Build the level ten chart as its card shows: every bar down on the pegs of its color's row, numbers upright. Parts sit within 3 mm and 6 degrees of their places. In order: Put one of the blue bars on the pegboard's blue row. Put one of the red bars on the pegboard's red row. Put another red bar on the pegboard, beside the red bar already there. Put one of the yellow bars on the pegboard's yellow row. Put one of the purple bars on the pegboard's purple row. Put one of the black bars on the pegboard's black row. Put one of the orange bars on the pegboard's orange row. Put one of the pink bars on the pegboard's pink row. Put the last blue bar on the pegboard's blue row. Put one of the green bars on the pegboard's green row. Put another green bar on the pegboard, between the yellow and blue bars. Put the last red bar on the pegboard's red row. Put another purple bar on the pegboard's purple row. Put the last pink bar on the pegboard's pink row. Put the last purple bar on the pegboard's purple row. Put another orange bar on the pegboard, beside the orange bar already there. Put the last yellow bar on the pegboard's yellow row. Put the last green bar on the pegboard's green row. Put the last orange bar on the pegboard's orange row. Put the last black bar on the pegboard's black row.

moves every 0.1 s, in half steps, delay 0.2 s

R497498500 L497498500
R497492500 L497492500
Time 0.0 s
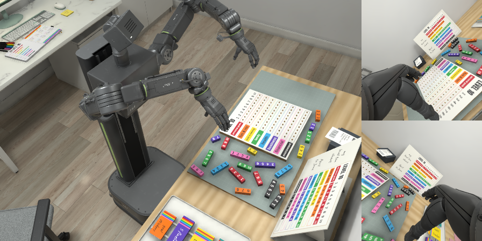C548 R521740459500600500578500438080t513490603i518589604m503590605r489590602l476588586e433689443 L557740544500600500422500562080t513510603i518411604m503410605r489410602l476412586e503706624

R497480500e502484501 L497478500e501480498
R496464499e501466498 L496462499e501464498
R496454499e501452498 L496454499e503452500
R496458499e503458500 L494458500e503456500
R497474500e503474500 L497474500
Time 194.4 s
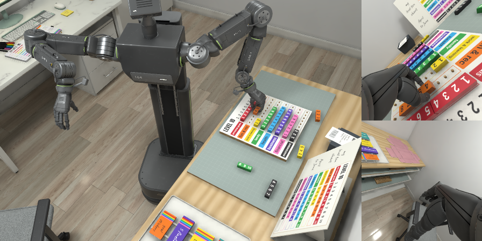C548 R374746477500600500479500402080t513490603i518589604m503590605r489590602l476588586e329706557 L576811535500600500417500555006t513474604i513445605m506464559r492470553l482467548e572697569

hold
Lt501495499i501505499r500501500
L503500500t500498500i500502500
L504498498t500501500i500499500r500499500
L504496498t500501500i500499500r500499500
L503492500t500501500i500498500
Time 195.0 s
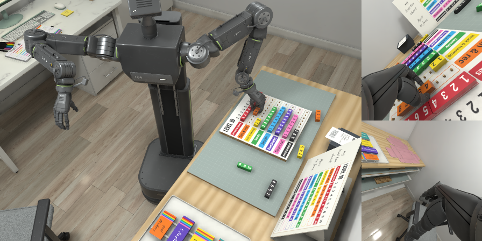C548 R374746477500600500479500402080t513490603i518589604m503590605r489590602l476588586e329706557 L577811535500600500417500555008t513475604i513445605m506464559r492470553l482467548e573698569

L502488501i500499500
L500478500i500501500
L500468500i500501500
L502464494
L511466483500498500500t500502500i500499500m500500502r500499501l500500501
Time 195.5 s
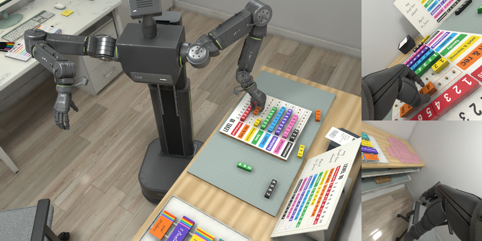C548 R374746477500600500479500402080t513490603i518589604m503590605r489590602l476588586e329705557 L577808535500600500417500555009t513476604i513445605m506464559r492470553l482467548e571694569

L530478455500496500500r500498502l500500502
L553488424500494500500i500498500r500497502e523490436
L570496397500492500500t500501500m500499501
L580500382500492500500m499499501
L583500376498490499500
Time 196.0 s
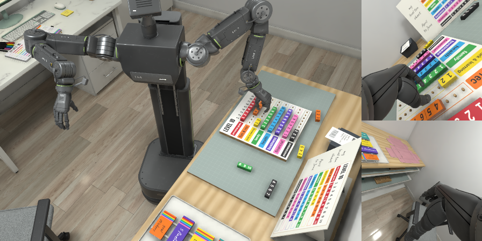C548 R374746477500600500479500402080t513490603i518589604m503590605r489590602l476588586e329705557 L585803524500600501415500552012t513478604i513443605m506464561r492467555l482467549e573689560

L583498376498490499500
L583498376498490499500m500500501
L583498376498492499500
L583500376498492499500
L580500379498492499500
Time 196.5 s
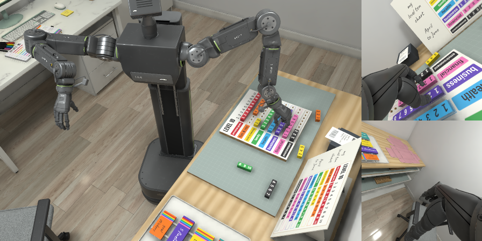C548 R374746476500600500479500402080t513490603i518589604m503590605r489590602l476588586e329705557 L605803494499600501411499546013t513478604i513442605m505463562r492466555l482467549e578693541

L570502394498492499500
L556502414497492497500
L538502446
L522500471
L511498491
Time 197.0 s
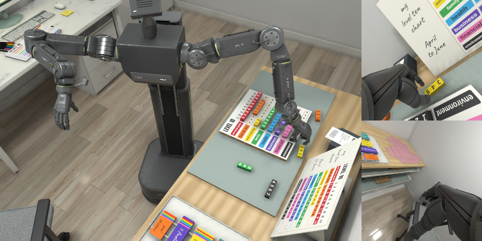C548 R374746476500600500479500402080t513490603i518589604m503590605r489590602l476588586e329705557 L617804475499600500409499541013t513478604i513442605m505463562r492466555l482467549e580700527

hold
hold
hold
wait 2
L499498504
hold
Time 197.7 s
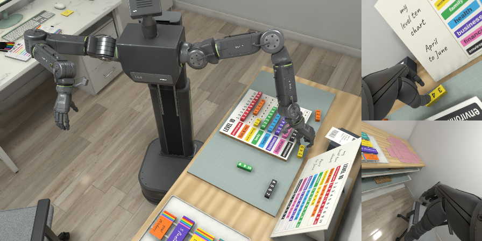C548 R374746476500600500479500402080t513490603i518589604m503590605r489590602l476588586e329705557 L618804474500600500409500541013t513478604i513442605m505463562r492466555l482467549e580701527

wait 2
L497516503t500504500i500497500
L496536505
L496548505t500503500
L497546503
L497536503
L497526503
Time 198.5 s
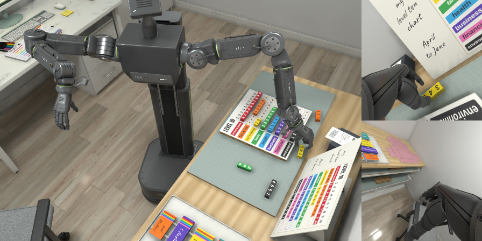C548 R374746476500600500479500402080t513490603i518589604m503590605r489590602l476588586e329705557 L618810474500600500409500541018t513482604i513439605m505463563r492466555l482467549e581706526

hold
L500504503
hold
hold
hold
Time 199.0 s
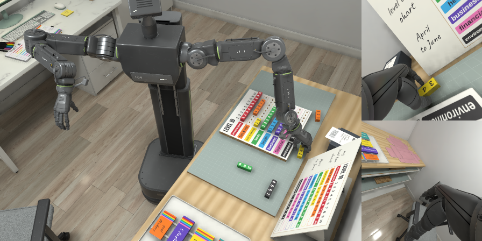C548 R374746476500600500479500402080t513490603i518589604m503590605r489590602l476588586e329705557 L618815474500600500409500541018t513482604i513439605m505463563r492466555l482467549e582709525

L499500502t500497500i500502500
L499502502502500501500t500494500i500507500
Li500509500
L499502502t500495500i500504500
Lt500496500i500504500
Lt500499500i500502500
Lt501495498i501507498m500500498r500500499l500500499
Lt501493498i501508498m500500497r500500497l500500498
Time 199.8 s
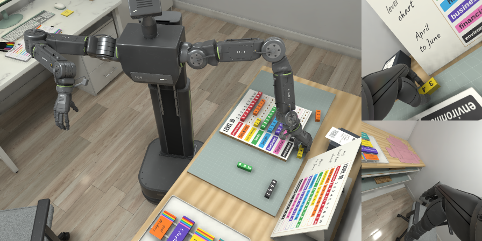C548 R374746476500600500479500402080t513490603i518589604m503590605r489590602l476588586e329705557 L618815474500600500409499541009t513476605i513446606m505463563r492466555l482467549e582710524

Lt501491498i501509498l501500498
Li501508498m500500498r500502499
Lr499502499
hold
Lr500502499
Lr500501500
hold
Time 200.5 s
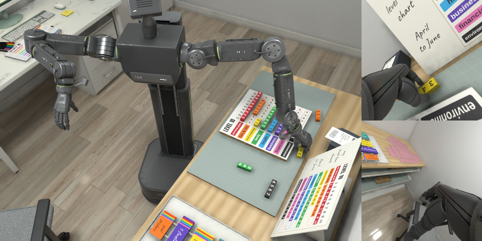C548 R374746476500600500479500402080t513490603i518589604m503590605r489590602l476588586e329705557 L618815474500600500409499541008t513476605i513448605m505463559r492469553l482467547e582710524

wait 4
L499476502
L497452503
L495434509
L488436521
L468452551500504500500
L446472583500508500500
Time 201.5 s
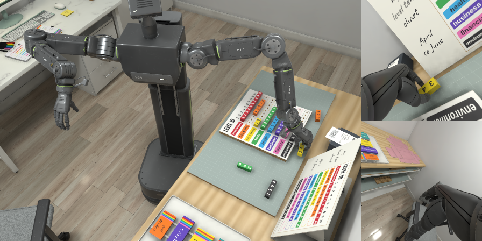C548 R374746476500600500479500402080t513490603i518589604m503590605r489590602l476588586e329705557 L617808475500600500409500541008t513476605i513448605m505463559r492469553l482467547e581702527

L429488613500510500500
L417496627500510500500
L414500634499510502500e483468582
L411500634500510503500
L411504634500512503500
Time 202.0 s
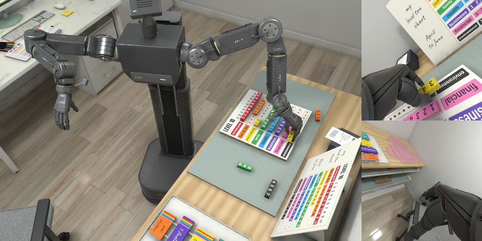C548 R374746476500600500479500402080t513490603i518589604m503590605r489590602l476588586e329705557 L605803495501600500411501546008t513476605i513448605m505463559r492469553l482467547e578693542

L412506630502512501500
L423510613500510503500
L437510594500508503500
L459510562
L476506535
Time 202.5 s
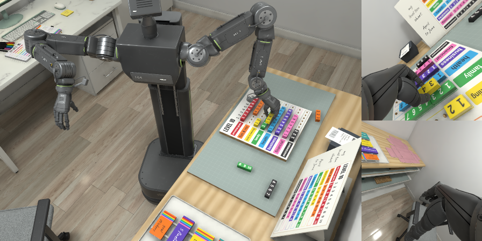C548 R374746477500600500479500402080t513490603i518589604m503590605r489590602l476588586e329706557 L587804522501600500415501553008t513476605i513448605m505463559r492469553l482467547e573690561

L491504514
hold
hold
hold
hold
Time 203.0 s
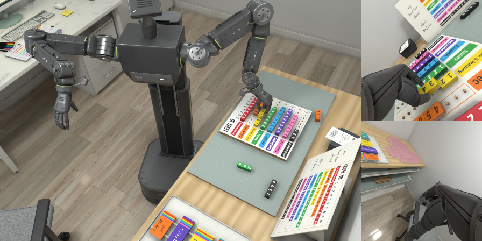C548 R374746476500600500479500402080t513490603i518589604m503590605r489590602l476588586e329706557 L583805528500600500416500555008t513476605i513448605m505463559r492469553l482467547e572691564

hold
hold
L500500500
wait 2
L502502501
L502504504
L502508507
L502510504
L500512500
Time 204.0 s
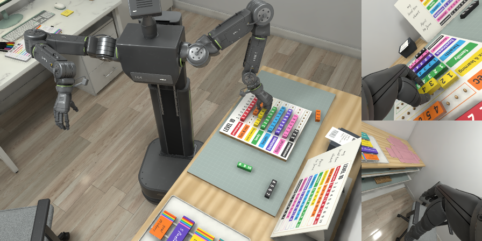C548 R374746477500600500479500402080t513490603i518589604m503590605r489590602l476588586e329706557 L583806528500600500416500555008t513476605i513448605m505463559r492469553l482467547e572692564

L498512499500498500500
L497514500
L499514502
L500514500e510512488
L500512500
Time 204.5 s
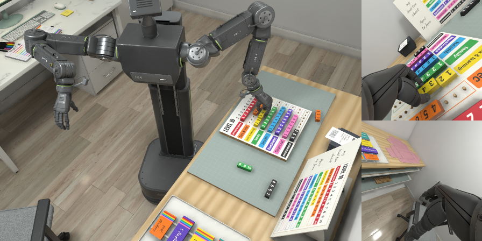C548 R374746477500600500479500402080t513490603i518589604m503590605r489590602l476588586e329706557 L583809528500600500416500554008t513476605i513448605m505463559r492469553l482467547e574695563

L500512500
hold
hold
hold
Lt501494499i501505499r500501500
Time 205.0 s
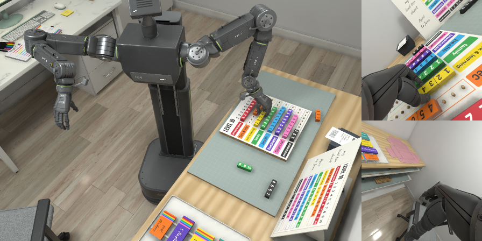C548 R374746477500600500479500402080t513490603i518589604m503590605r489590602l476588586e329706557 L583811528500600500416500554008t513476605i513448605m505463559r492469553l482467547e575697561

Lt500498500i500502500r500501500
L499500502t500501500i500499500r500499500
Lt500501500i500499500r500499500
Lt500502500i500498500
Lt500503500i500497500
hold
Lt500503500i500497500
hold
Lt500504500i499496500
